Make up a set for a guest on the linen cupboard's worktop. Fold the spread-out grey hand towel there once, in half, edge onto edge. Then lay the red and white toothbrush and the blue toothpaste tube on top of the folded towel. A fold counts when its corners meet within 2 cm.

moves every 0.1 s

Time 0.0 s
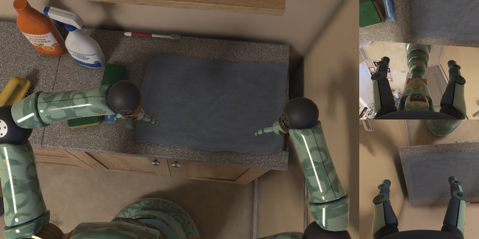C574 R561708303500600500400500508083t500451596i500549597e573680242 L474710311500600500600500492083t500550596i500451597e413677297

R499499499t500501500i500499500 L499499499t500499500i500501500
R502505500500506500500t500509500i500488500 L498505500500494500500t500490500i500512500
R507513501500515500500t500512500e502509503 L497514502500484500500t500488500
R511522503500524500500t500511499i500490499e504516503 L496523503500475500500t500489500i500511500
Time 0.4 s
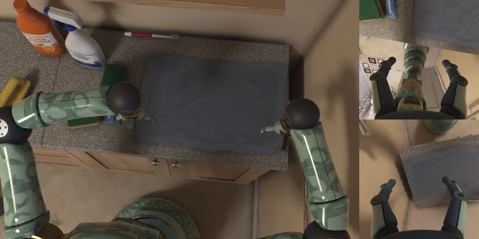C574 R563712303500600500403500522067t500461597i500538597e573682242 L474714312500600500600500507067t500539597i500462597e413678298

R514528504500530500500t500508499i500490499 L495529504500470500500t500492500i500510500
R515531505500533499500t500506500i500489500 L495531504500467500500t500494500i500511500
R514531504500533499500t500505500i500488500 L495532504500466500500t500495500i500511500
R513532504501533500500t500505500i500495500 L496532503501466500500t500495500i500510500
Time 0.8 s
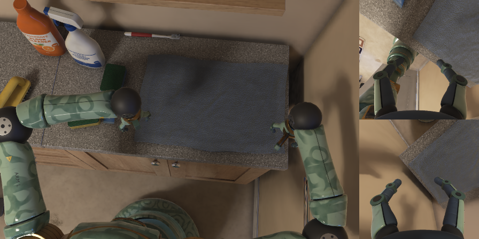C574 R568724306500600499420500560049t500468596i500528597e575687243 L472726314500600499588501547050t500532597i500472597e411683299

R512533503501533500500t500506500i500495500e502515504 L496532503501466500500t500494500i500505500
R511533503500534500500t500507500i500496500 L496532503500466500500t500493500i500504500
R510533503500534500500t500502500i500498500 L497532503500466500500i500501500
R509533503500533499500t500509499i500481495 L497532502500466500500t500492498i500518495
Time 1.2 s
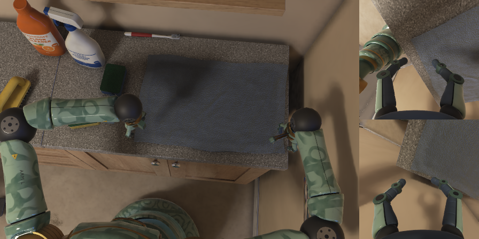C574 R574741308500600500464500593037t500474596i500522597e575693244 L471742316499600500549501587035t500524597i500478597e410688300

R509533502500533500500t500504500i500498500 L497532501501466500500t500498499i500503499
R507530501500530500500t500514497i500484495 L497528501501469500500t500499500i500497500
R505525501500525500500t500499501i500507502 L497523501500474499500
R503516501501516499500t500497501 L498515501500483499500
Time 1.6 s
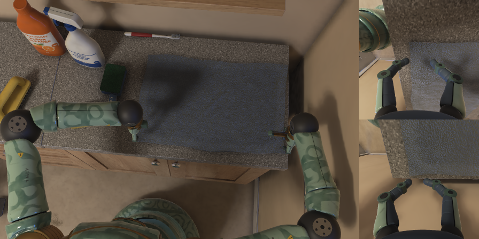C574 R578753309500600500504500600021t500482596i500514596e575696247 L470753316500600500510500600032t500522596i500480596e410694301

R501506500501507499500i500510502 L499506500500493500500
hold
hold
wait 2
R498498499 L498499499e501497500
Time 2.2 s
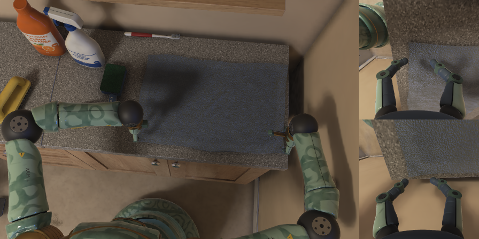C574 R578754309500600500507500600032t500479597i500521597e575696247 L470754317500600500507500600033t500522596i500479597e411695301

R497497498 L498499498
L498499498
hold
hold
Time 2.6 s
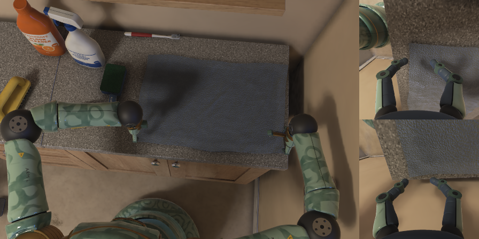C574 R577754309500600500507500600032t500479597i500521597e575696247 L470754316500600500507500600033t500522596i500479597e411694301

R499505498 L499505498
R498512497 L500512498
R498516497 L500516498
R498517498 L499517498
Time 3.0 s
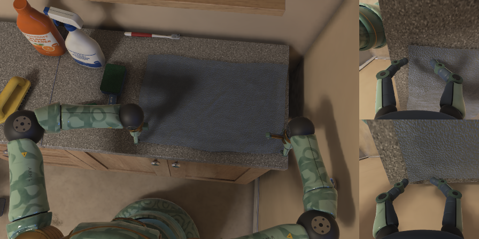C574 R577758308500600500507500600032t500479597i500521597e575697247 L470758316500600500507500600033t500522596i500479597e411697301

R498513498 L499514498
R498509498 L499511499
R499508498 L499508499
R499507499 L499507499
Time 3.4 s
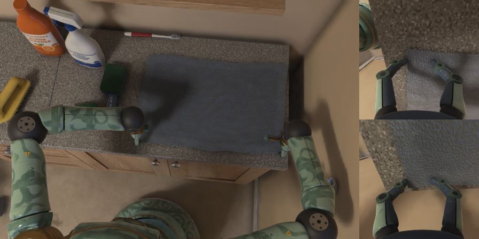C574 R577764308500600500507500600032t500479597i500521596e575698248 L470764316500600500507500600033t500522596i500479597e412700302

L499504499
R499502498
hold
Ri500500501
Rt500505500i500496501 Lt500496500i500505500
R499501499
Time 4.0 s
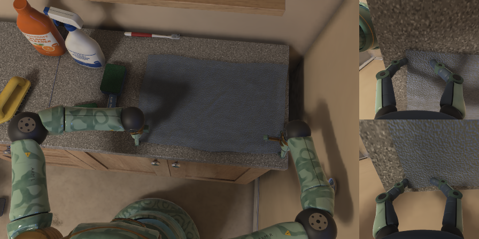C574 R577764308501600500507499600031t500480596i500521596e574699248 L470764316500600500507500600032t500521596i500479596e412700302

Rt500505500
Rt500505500i500495500 Lt500496500i500504500
Rt500505500 Li500504500
Rt500505500i500495500 Lt500496500i500504500
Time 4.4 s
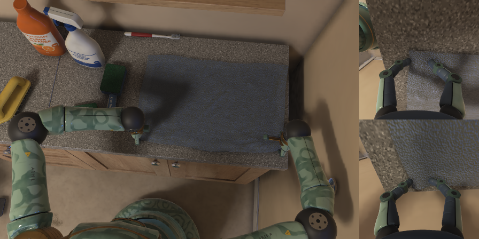C574 R577764308500600501507499600021t500486596i500519596e574699249 L470764316500600500507500600024t500519596i500484596e412700302

Rt500504500i500501500 Lt500501501i500504501
Rt500504500 Li500504501
Rt500504500 Li500504500
Rt500504500i500501501 Lt500501500i500505500
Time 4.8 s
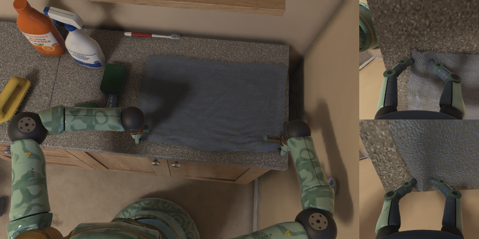C574 R577764308500600501507499600016t500492596i500519596e574699248 L470764316500600500507500600020t500519596i500489597e412700302

Rt500504500i500501501 Li500505500
Rt500504501 Li500505500
Rt500504501 Li500505500
Rt500504500 Li500505500
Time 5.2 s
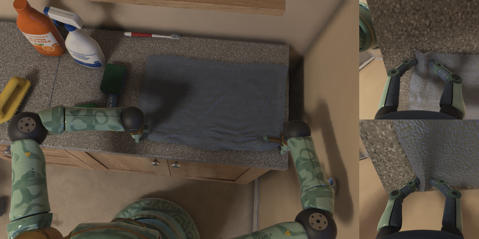C574 R577764308500600500507499600011t500498596i500519596e574699249 L470764316500600500507500600014t500519596i500494596e412700302

Rt500505500 Li500504500
Rt500506497i500491498 Li500504500
Rt500517487i500471487 Lt500501501i500504501
Rt500525475i500460470 Li500504501
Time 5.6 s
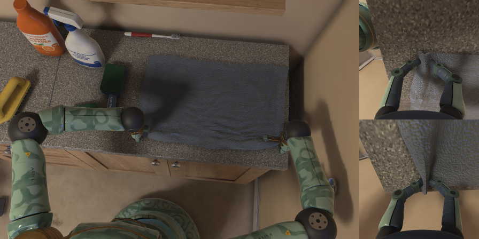C574 R577764308500600500507500600000t500503594i500515595e574699249 L470764316500600500507500600010t500519596i500499597e412700302

Rt500525473i500461465 Li500504500
Lt500485496i500519487
Ri500462466 Lt500472486i500531466
Lt500467477i500532451
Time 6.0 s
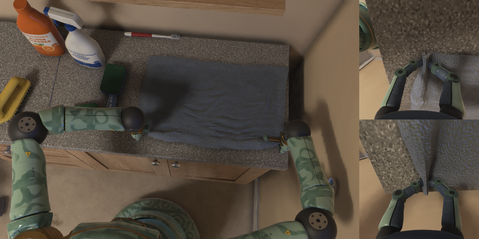C574 R577764308500600500507500600000t500504594i500514594e574699249 L470764316500600500507500600000t500515595i500504595e412700302

Li500532453
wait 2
R497494498 L496495498i500532454
R493487497500501500500 L492488497t500470479
R487476496501501500500 L486477496
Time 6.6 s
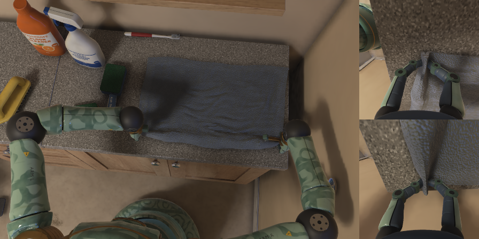C574 R576762308500600500507500600000t500504594i500514595e575698247 L469762316500600500507500600000t500515594i500504595e411699301

R483467496502500500500 L482468496
R480458495503500500500 L479459496
R479452495503500500500 L478453495
R481449494503500500500 L480449494
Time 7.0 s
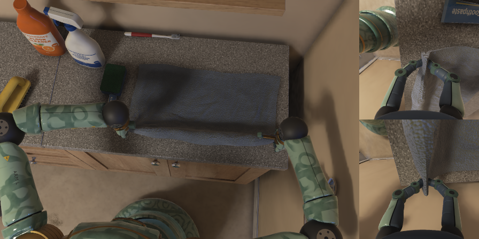C574 R568745306500600504507496600000t500504594i500514595e576696242 L461746314500600500507500600000t500515595i500504595e401690298

R484448493503500500500 L482448494e484473487
R487446493503500500500 L486447493
R489446492503500499500 L488446492
R491446491502500499500 L490446492
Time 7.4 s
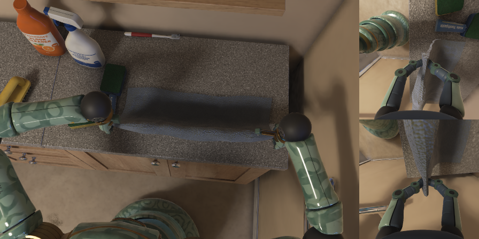C574 R563723304501600508507491599000t500504594i500514595e576693239 L455723311500600500507500600000t500515595i500504595e395679292

R492446491502500500500 L491446492
R493446492503500500500e496481504 L492447492
R493449492503501500500 L493449492
R494457493502500500500 L493458493
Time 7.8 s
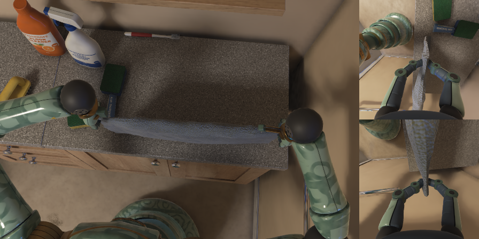C574 R560701300501599512507488599000t500504594i500514595e575686240 L452701308500600500507500600000t500515595i500504595e394671287

R495468495502500500500 L494469495
R497482497 L497483497
L498493498
hold
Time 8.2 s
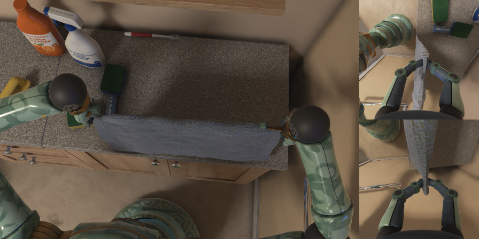C574 R559692299501599514507486599000t500504594i500514595e574683242 L451692307500600500507500600000t500515595i500504595e395667285

hold
hold
hold
hold
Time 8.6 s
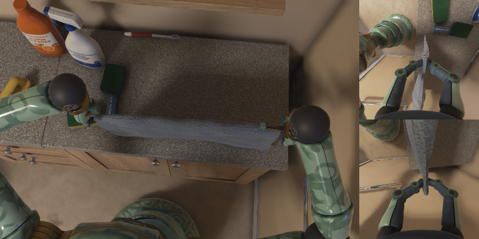C574 R559692299501599514507486599000t500504594i500514595e574683241 L451692307500600500507500600000t500515595i500504595e395667285

hold
R499501500 L499501500
R500508506499500500500 L499509507
R501516515498500500500 L500517515
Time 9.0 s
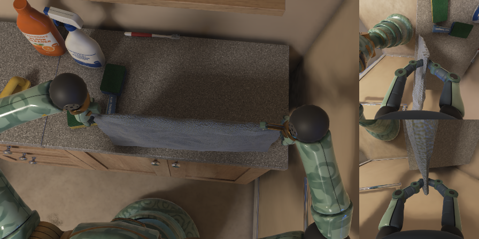C574 R559694300501599513507487599000t500504594i500514595e574683242 L451694308500600500507500600000t500515595i500504595e395668286

R501523523498500500500 L501524523e505510509
R502527528498500500500 L501527528e507511510
R502529530498500500500 L501529530
R502529530497500500500 L502529530
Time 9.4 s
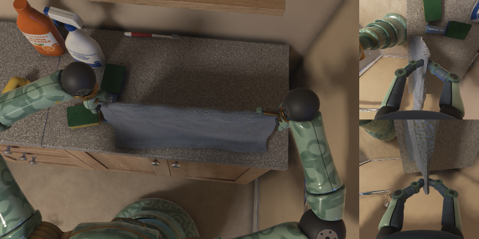C574 R560704310501599510507490599000t500504594i500514595e572683249 L452704318500600500507500600000t500515595i500504595e397673290

R502528531497500500500 L502529531
R502527531497500500500e487500529 L502528531
R502527531498500500500e485501530 L501528531
R502527531498500500500e482503533 L501528531
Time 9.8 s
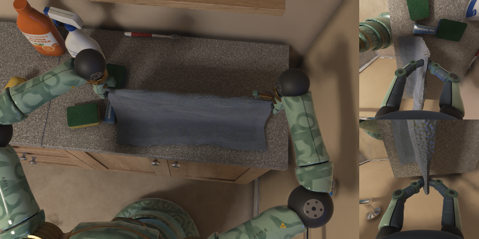C574 R561717326500600505507495600000t500504594i500514595e567684261 L453718334500600500507500600000t500515595i500504595e403680295

R502528530497500500500 L502528531
R502528529497500500500 L502528530
R503531525498500500500 L502531525
R503533516498500500500 L502534516
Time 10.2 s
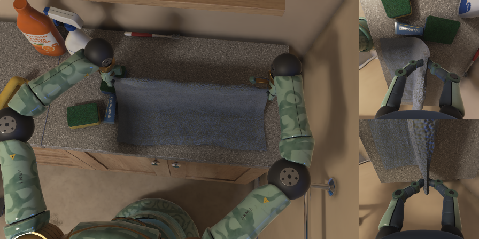C574 R562729337500600501507499600000t500504594i500514595e558688274 L454729345500600500507500600000t500515595i500504595e411687300

R503531496 L503531495
R503526476 L503527475
R504522463 L503522464
R503519461 L502520462
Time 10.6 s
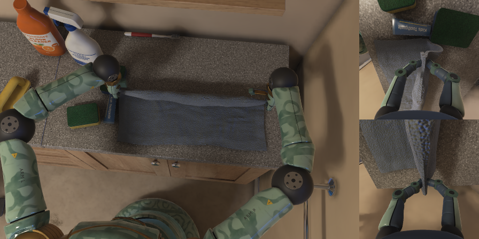C574 R564743332500600500507500600000t500504594i500514594e564693268 L456743340500600500507500600000t500515595i500504595e407692300

R502516465e518504471 L501517466
R501512472e512501479 L501513473
R500507483 L500507484
hold
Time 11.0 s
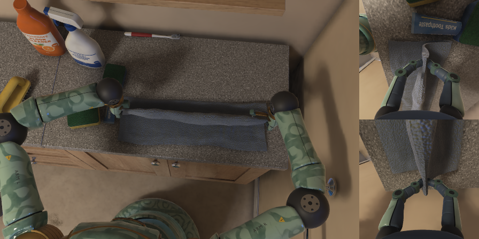C574 R565748321500600500507500600000t500504594i500514595e570694259 L457749329500600500507500600000t500515595i500504595e403694299

hold
hold
hold
R499498498
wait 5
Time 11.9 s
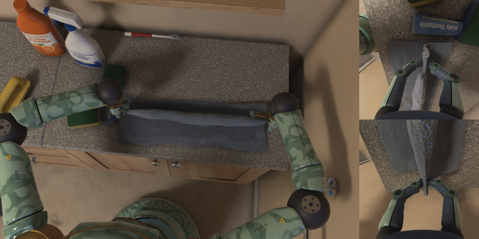C574 R565749321500600500507500600000t500504594i500514594e570694258 L457749329500600500507500600000t500515595i500504595e403694299

R499505492 L498505491
R498511485 L498511484
R498514481 L498514480
R498515480500499500500 L497515479
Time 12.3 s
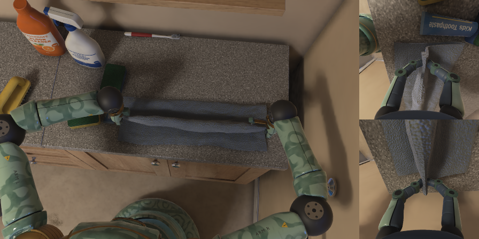C574 R565753316500600500507500600000t500504594i500514594e572696254 L457753324500600500507500600000t500515595i500504595e401695298

R498516482 L497517480e496505499
R498517484 L497518483e499506500
R498515489 L498515488e499506500
R499511493 L498512493
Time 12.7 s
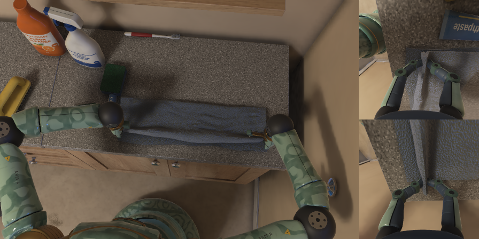C574 R564760310500600500506500600000t500504594i500514594e574699250 L457760317500600500507500600000t500515595i500504595e400697298

L498507497
R499501498
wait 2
Rt500521478i500464471 Lt500472482i500530461
Rt500506493i500476488 Lt500483493i500517483
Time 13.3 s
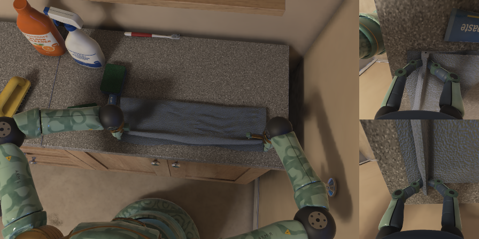C574 R564762309500600500506500600000t500504594i500514595e574699249 L457762316500600500507500600000t500515595i500504595e400698298

Rt500484502i500498501 Lt500500501i500494498
Rt500476503i500508502 Lt500507502i500476502
Rt500476502i500512502 Lt500509502i500474502
Rt500486501 Li500478501
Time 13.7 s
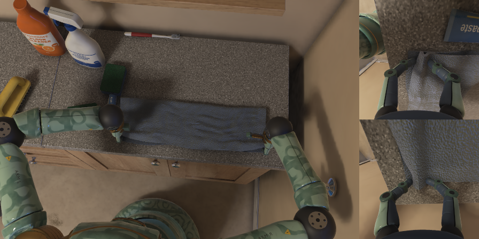C574 R565762309500600500506500600025t500481596i500517596e574699249 L456762316500600500507500600023t500520596i500486596e399698298

Rt500496500i500504501 Lt500502500i500491500
Rt500501500i500501500 Li500499500
Ri500498500
Rt500506499i500491498
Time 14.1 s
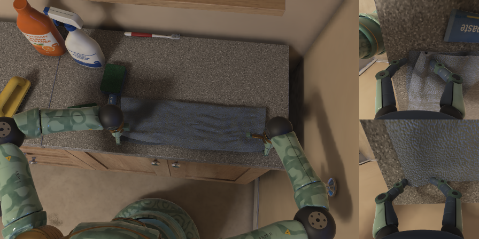C574 R565762309500600500506500600032t500478596i500521597e574699249 L456762316500600500507500600033t500522596i500478597e399698298

Rt500510498i500485496 Li500501500
Rt500507498i500489497
Rt500496501i500507502
hold
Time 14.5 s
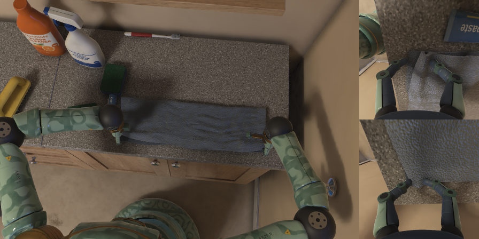C574 R564762309500600500506500600021t500482596i500514596e574699249 L456762316500600500507500600033t500522596i500478597e399698298

R499497499i500510502 L499497498
R499492498 L499492498
R499485497 L499486498
R499479496 L499479497
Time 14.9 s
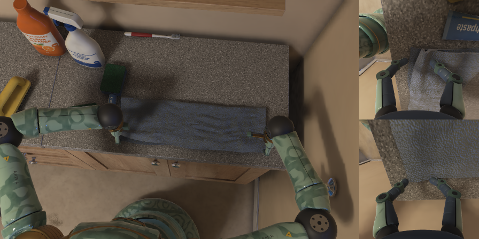C574 R565757309500600500506500600031t500479597i500521597e574698248 L456758316500600500507500600033t500522596i500478597e399697297

R499475496 L499476496
R498475497 L499475496
R498480497 L498480497
R499489498
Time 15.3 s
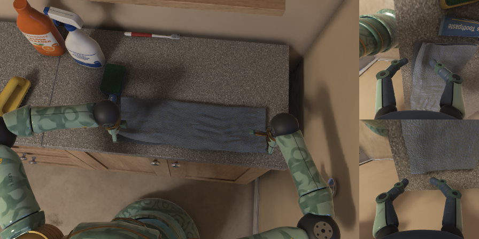C574 R564749308500600500506500600031t500479597i500521597e575697246 L456749315500600500507500600033t500522596i500478597e398692296

L499497498
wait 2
L499500499
hold
R499500498
L499500499
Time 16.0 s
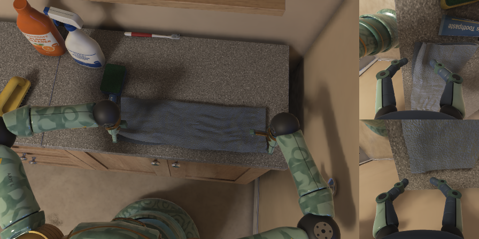C574 R564749308500600500506500600031t500479597i500521597e575697246 L456749315500600500507500600033t500522596i500478597e398692296

hold
hold
L508507498
L517514496
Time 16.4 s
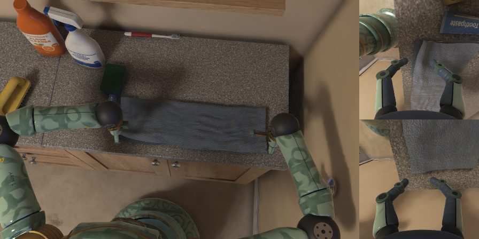C574 R564749308500600500506500600031t500479597i500521597e575697246 L459751314500600500507500600033t500522596i500478597e399693297

L522519494
L522521494
L515522495
L505521496
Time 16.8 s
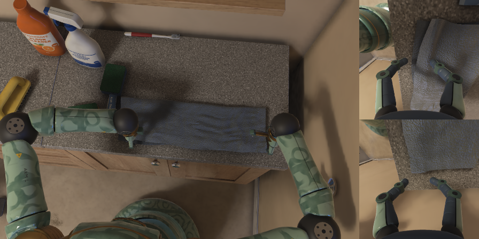C574 R565749308500600500506500600031t500479597i500521597e575697246 L467759313500600500507500600033t500522596i500478597e407698300

L494514497
L488505497
L485500497e487496496
L484499497
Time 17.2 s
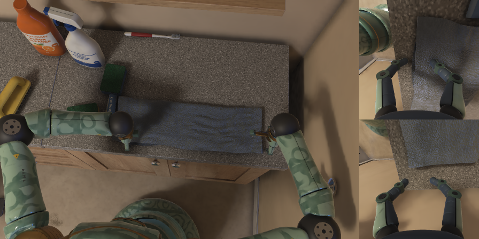C574 R564749308500600500506500600031t500479597i500521597e575697246 L462762312500600500507500600033t500522596i500478597e404699300

L484499497
L484500496
L484499496
L485499495
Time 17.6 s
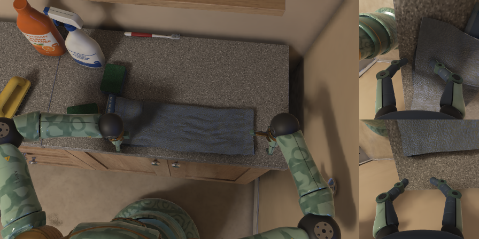C574 R564749308500600500506500600031t500479597i500521597e575696246 L456762311500600500507500600033t500522596i500478597e399698297

L486499493
L488498491
L492492493
L496486498
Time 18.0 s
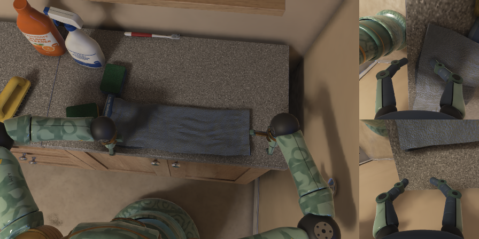C574 R564749308500600500506500600031t500479597i500521597e575696246 L452760308500600500507500600033t500522596i500478597e394697295

L499480504
L501478509
L502479511
L501483510
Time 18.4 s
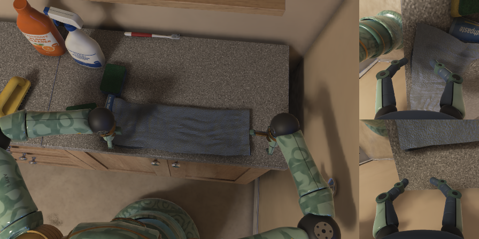C574 R564749308500600500506500600031t500479597i500521597e575696246 L453752312500600500507500600033t500522596i500478597e394694295

L500490506
L500496502
hold
L499499499
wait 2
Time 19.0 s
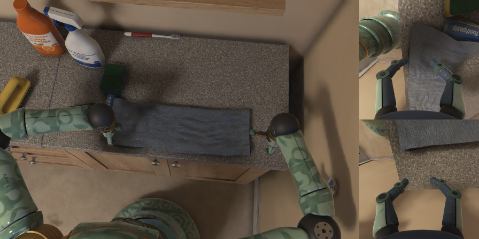C574 R564749308500600500506500600031t500479597i500521597e575696246 L453750313500600500507500600033t500522596i500478597e394692295

R491502504
R482505509
R472508514
R465511517
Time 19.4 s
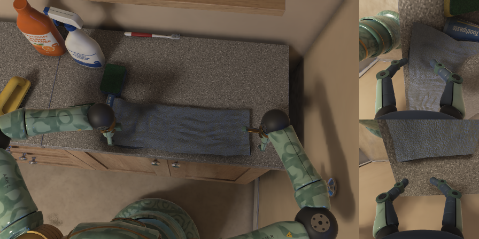C574 R558751311500600500506500600031t500479597i500521597e573696251 L453750313500600500507500600033t500522596i500478597e394692295

R464515517
R468518515e487501530
R478518510e489502522
R487515505e493503513
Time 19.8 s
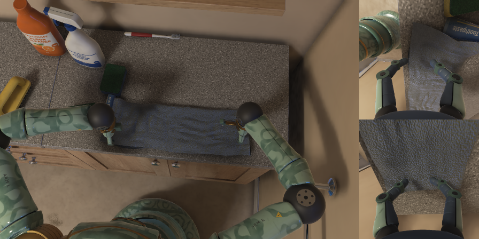C574 R545758318500600500506500600031t500479597i500521597e568696262 L453750313500600500507500600033t500522596i500478597e394693295

R493512502 Le501496500
R498509500
R505505499
R512501499
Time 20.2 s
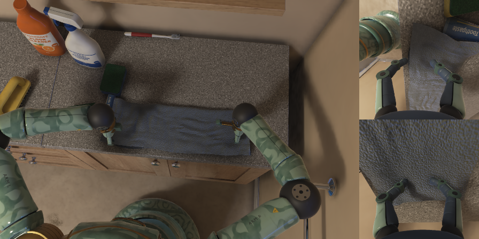C574 R544763319500600500506500600031t500479597i500521597e568698263 L453750313500600500507500600033t500522596i500478597e394691295

R516500498
R517500498i500501500
R517500498
R515499498t500499500
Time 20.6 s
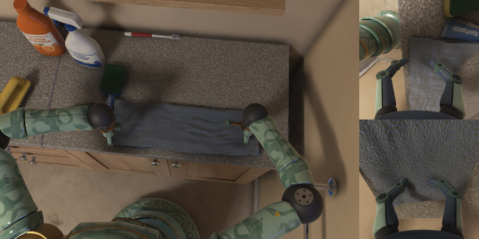C574 R550763318500600500507500600031t500479596i500521596e569699261 L453750313500600500507500600033t500522596i500478597e394692295

R509495498
R503488498i500501501
R498477501
R494469504
